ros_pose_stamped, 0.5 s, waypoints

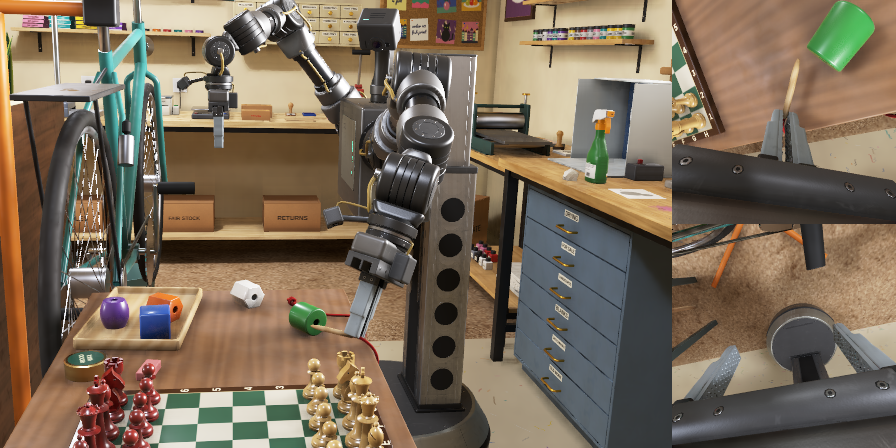R 455 40 177, 0 0 -100, 0 -100 0, 110. L 259 928 32, 35 26 -90, -52 -75 -42, 5. Camera 422 1855 393, -14 -96 -23, -99 13 3
right_pose: {position: {x: 0.4550, y: 0.0405, z: 0.1768}, orientation: {x: 1.000, y: 0.000, z: 0.000, w: 0.000}}
right_gripper: {position: 0.1100}
left_pose: {position: {x: 0.2587, y: 0.9282, z: 0.0322}, orientation: {x: -0.925, y: 0.305, z: -0.130, w: 0.183}}
left_gripper: {position: 0.0055}

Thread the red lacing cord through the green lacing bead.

right_pose: {position: {x: 0.4551, y: 0.0407, z: 0.1767}, orientation: {x: 1.000, y: 0.000, z: 0.000, w: 0.000}}
left_pose: {position: {x: 0.2626, y: 0.9310, z: 0.0295}, orientation: {x: -0.830, y: 0.474, z: -0.193, w: 0.223}}
left_gripper: {position: 0.0004}
